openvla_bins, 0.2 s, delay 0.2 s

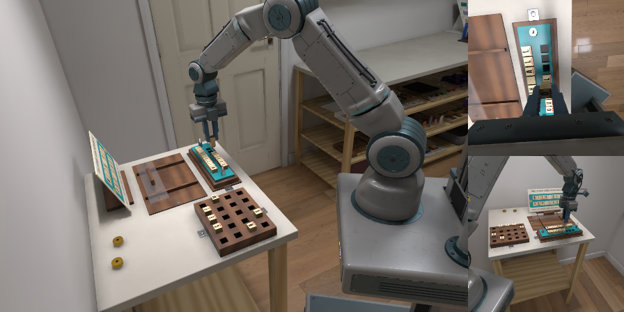R -74 -63 1110, 8 86 50, 91 -27 32, 18. Base. Camera 615, -8 -86 -51

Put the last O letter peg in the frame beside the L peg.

128 131 131 128 128 128 0 128 128 128
